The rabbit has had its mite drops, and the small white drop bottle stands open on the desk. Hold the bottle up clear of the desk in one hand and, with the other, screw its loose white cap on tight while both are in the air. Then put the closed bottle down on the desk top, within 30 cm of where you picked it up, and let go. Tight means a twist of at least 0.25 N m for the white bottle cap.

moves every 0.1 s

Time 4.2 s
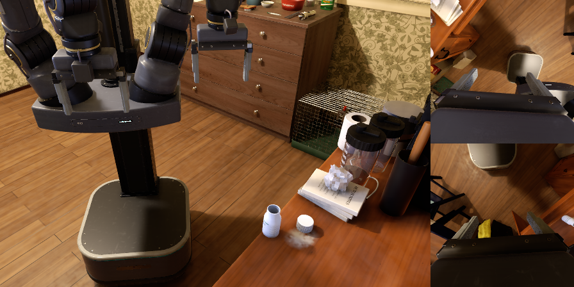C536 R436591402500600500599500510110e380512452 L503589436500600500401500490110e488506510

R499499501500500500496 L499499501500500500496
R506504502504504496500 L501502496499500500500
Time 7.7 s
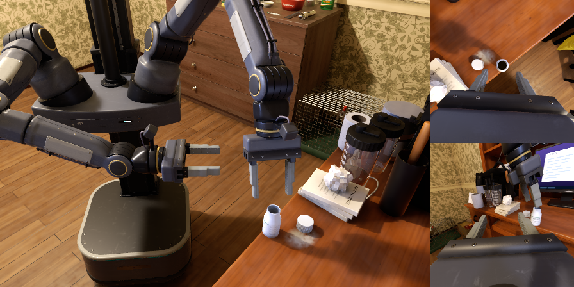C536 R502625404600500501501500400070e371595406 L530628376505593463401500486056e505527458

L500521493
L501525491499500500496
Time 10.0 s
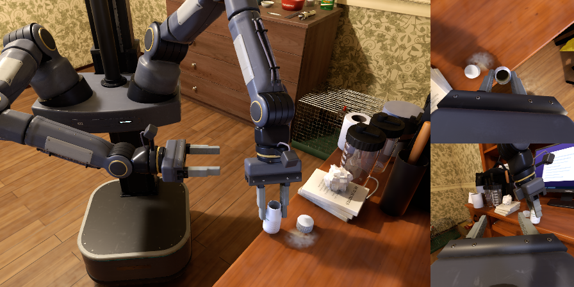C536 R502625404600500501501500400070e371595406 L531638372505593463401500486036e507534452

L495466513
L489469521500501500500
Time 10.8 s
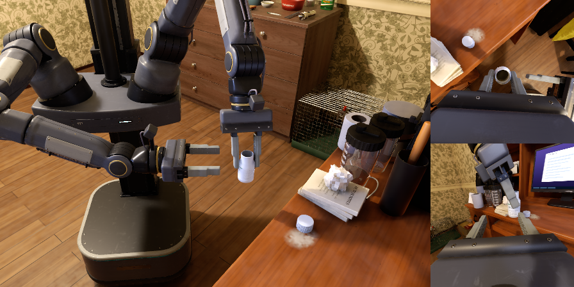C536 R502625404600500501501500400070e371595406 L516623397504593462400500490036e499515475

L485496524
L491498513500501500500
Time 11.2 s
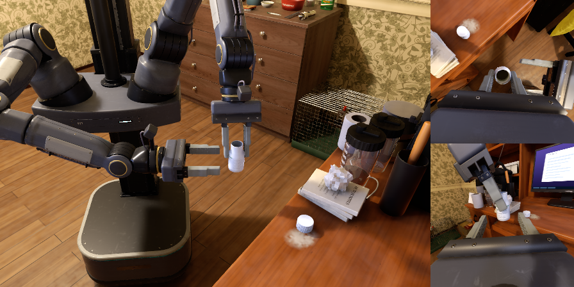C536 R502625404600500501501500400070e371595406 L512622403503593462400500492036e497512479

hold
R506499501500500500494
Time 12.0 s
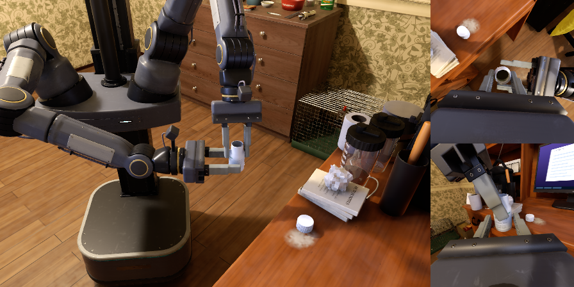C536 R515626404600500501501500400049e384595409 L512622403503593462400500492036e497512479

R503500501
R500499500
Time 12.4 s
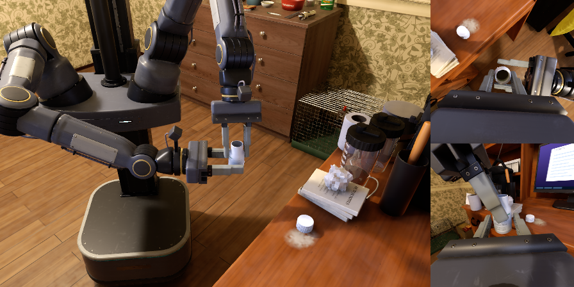C536 R516626403600500501501500400049e385595410 L512622403503593462400500492036e497512479

R499499502500500499460
R499499502500500499460
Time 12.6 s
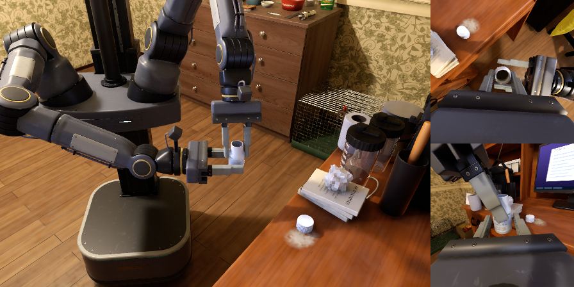C536 R516626403600500501501500400049e385595410 L512622403503593462400500492036e497512479

R499499501500500500460
hold
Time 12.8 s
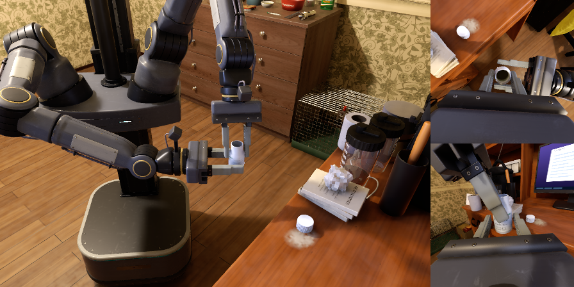C536 R516626404600500501501500400048e385595410 L512622403503593462400500492036e497512479

hold
R499499502500500500464
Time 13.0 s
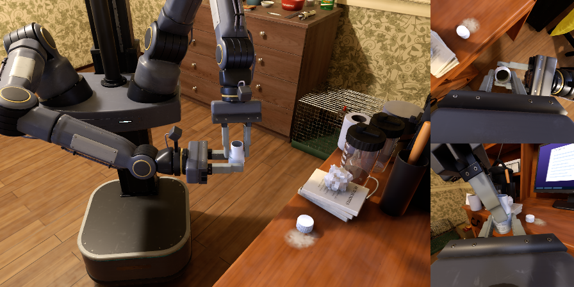C536 R516626403600500501501500400035e385595410 L512622403503593463400500492036e497512479

hold
hold
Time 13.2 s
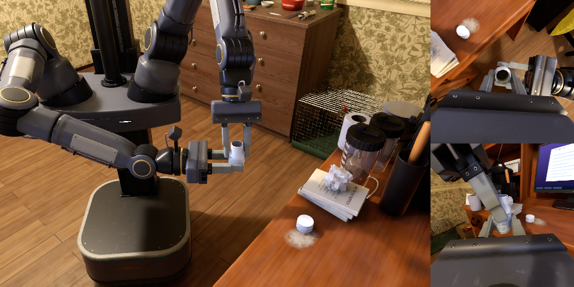C536 R516626403600500501501500400035e385595410 L512622403503593463400500492036e497512480

hold
hold
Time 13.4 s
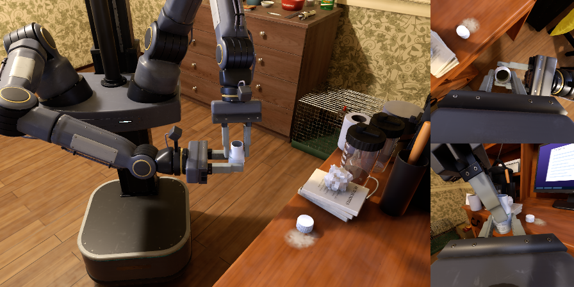C536 R516626403600500501501500400035e385595410 L512622403503593463400500492036e497512479

hold
hold
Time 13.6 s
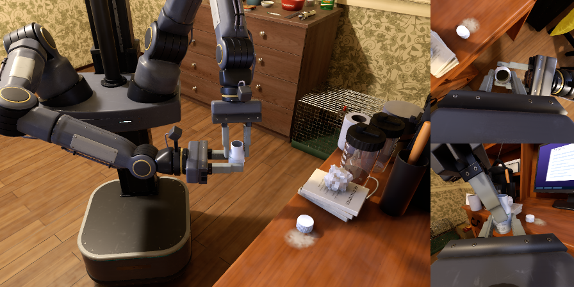C536 R516626403600500501501500400035e385595410 L512622403503593463400500492036e497512479

L499499500500500500520
hold
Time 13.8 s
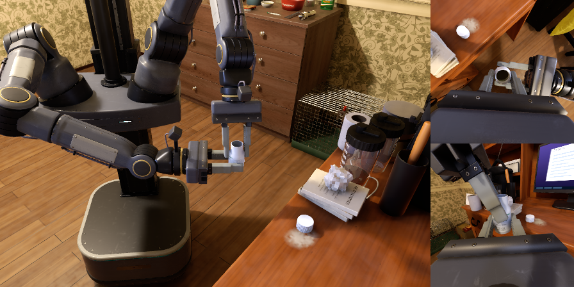C536 R516626403600500501501500400035e385595410 L512622403503593463400500492036e497512479

hold
hold
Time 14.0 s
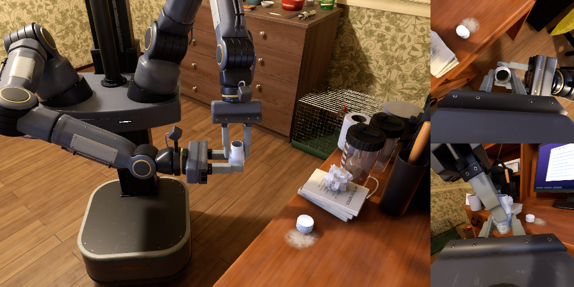C536 R516626403600500501501500400035e385595410 L512622403503593463400500492038e497512479

hold
hold
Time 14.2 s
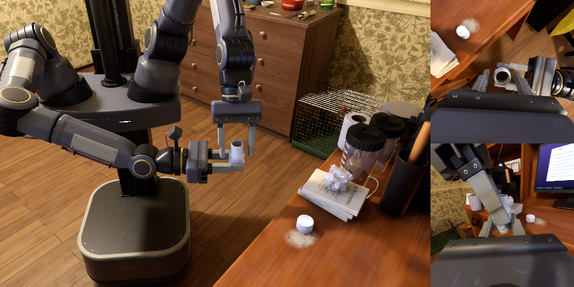C536 R516626404600500501501500400035e385595410 L512622403503593463400500492056e497512479

L499493501
L499483502
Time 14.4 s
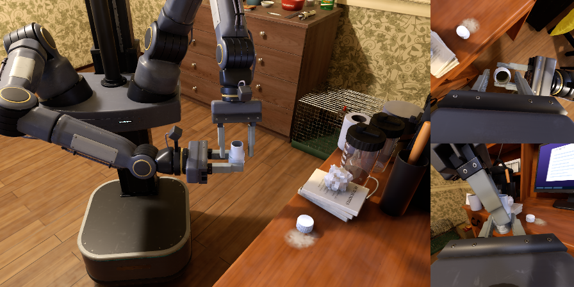C536 R516626404600500501501500400035e385595410 L512621403503593463400500492056e497512480

L500472501499500500504
L501464499
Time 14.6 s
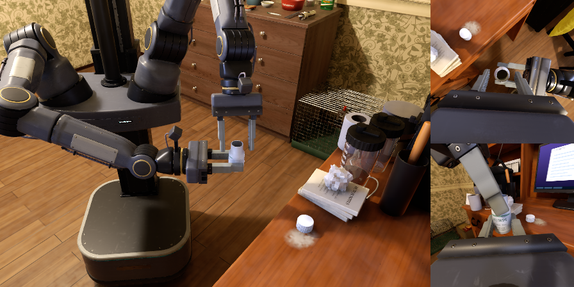C536 R516626404600500501501500400035e385595410 L512616403503593462400500492056e496510484

L508467494501492501505
L519481486504479504500
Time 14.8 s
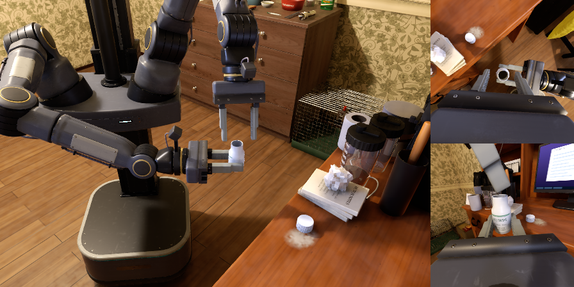C536 R516626404600500501501500400035e385595410 L514608402504593463401499487056e494509486

L528497479507469507507
L534506475508463508500
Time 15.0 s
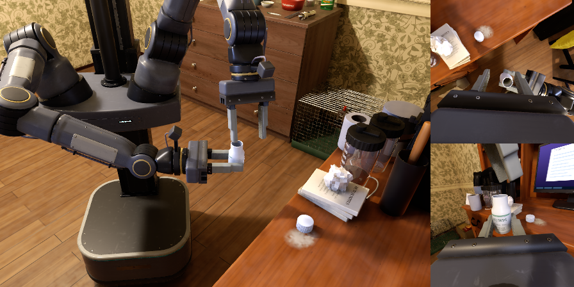C536 R516626404600500501501500400035e385595410 L520607398507595469406495466056e495511480

L537511474507461508508
L536512474507462507500
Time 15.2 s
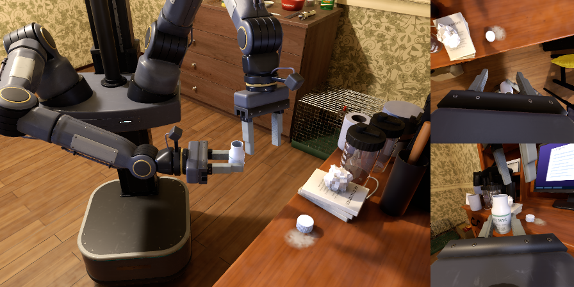C536 R516626404600500501501500400035e385595410 L528610392509597477420493440064e496515470

L535513475507461507500
L532515476507461508500
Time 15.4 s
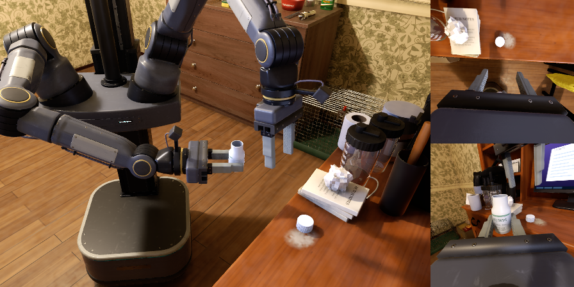C536 R516626404600500501501500400035e385595410 L536613386509599485441493419064e498522459

L529519479506466507500
L524524482505473505503
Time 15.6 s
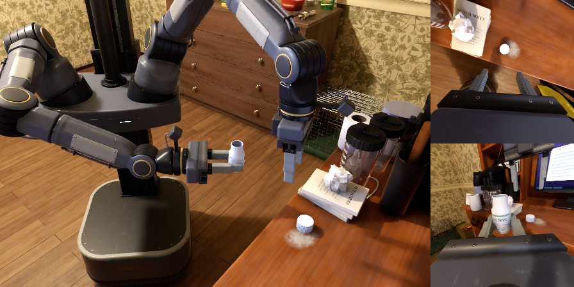C536 R516626404600500501501500400035e385595410 L542617381506600492465495406064e500531449

L519530486503477504500
L514535489503481503500
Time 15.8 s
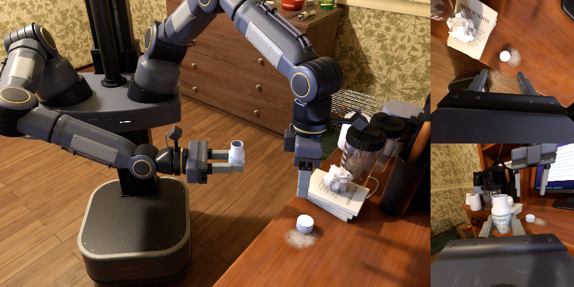C536 R516626404600500501501500400035e385595410 L546624378503600496482497402067e502540442

L510534493502485503500
L506528495501488502500
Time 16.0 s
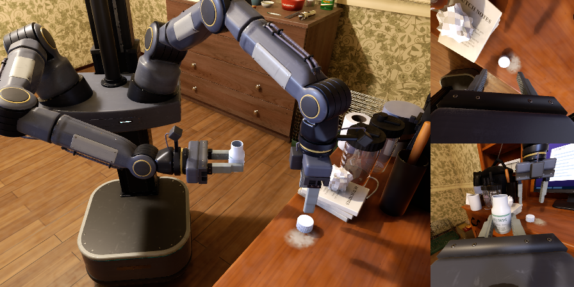C536 R516626404600500501501500400035e385595410 L549631376501600499493499400067e505548438

L505519497501492501500
L502508498
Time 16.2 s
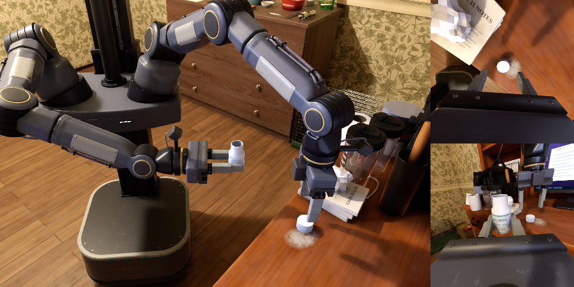C536 R516626404600500501501500400035e385595410 L550636375500600500500500400067e506553436

L500500500500499500500
L499498501
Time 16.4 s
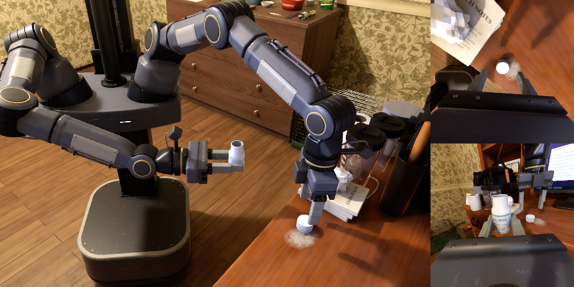C536 R516626404600500501501500400035e385595410 L550637375500600500501500400067e506554436

hold
hold
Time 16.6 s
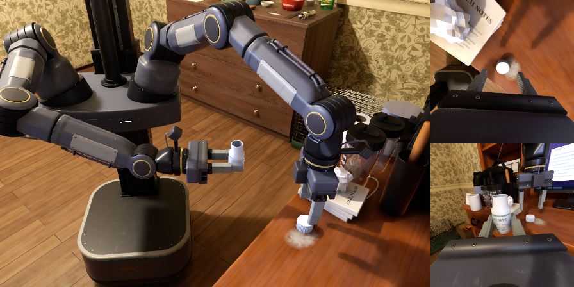C536 R516626404600500501501500400035e385595410 L550637375500600500501500400067e506554436

hold
L499505501500500500494
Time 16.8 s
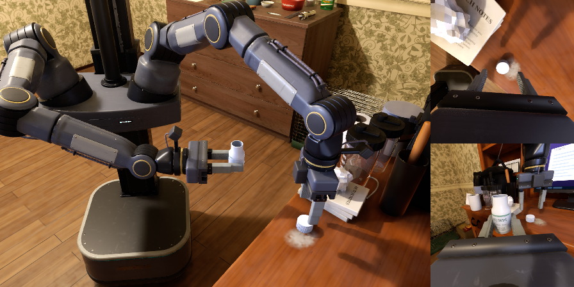C536 R516626404600500501501500400035e385595410 L550637375500600500501500400067e506554436

L498513501500500500487
L498520501
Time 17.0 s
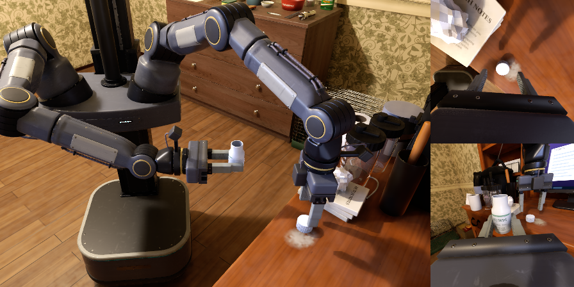C536 R516626404600500501501500400035e385595410 L550640375500600500501500400067e506556435

L498522501500500499482
L499520501
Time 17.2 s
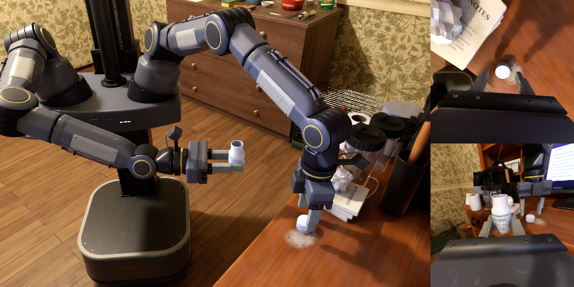C536 R516626404600500501501500400035e385595410 L550645375500600500501500400053e507558435

L499514501499500500500
L498508501
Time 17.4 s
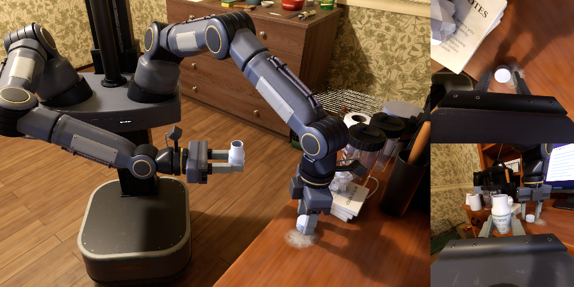C536 R516626404600500501501500400035e385595410 L550648375500600500502500400049e507560434

hold
L498499500
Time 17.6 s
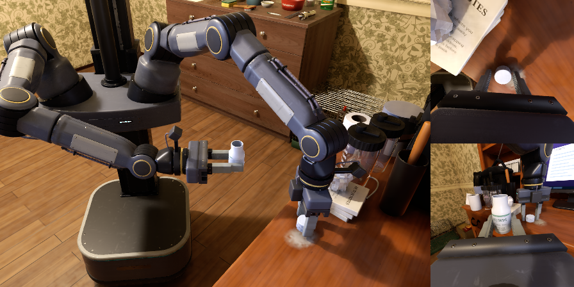C536 R516626404600500501501500400035e385595410 L550649375500600500501500400049e507560434

L499499500
L499499501500500500460
